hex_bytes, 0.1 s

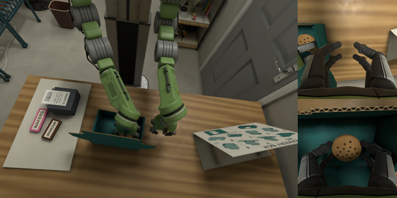R -5 799 192, 0 100 0, 99 0 -13, 68, tips 18 -45 147, 18 40 147, -18 41 147, -18 -44 147. L 157 704 188, 7 100 -1, 99 -7 -13, 29, tips 18 23 146, 18 -22 146, -18 -23 147, -18 23 146. Base. Camera 1637, 12 89 44, 99 -13 0

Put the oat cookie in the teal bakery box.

7FD7FF8058008008007298007D58017E685C8097E686580A7E6766809800800800800800800C4C800800800800800800800800800800800800800800800
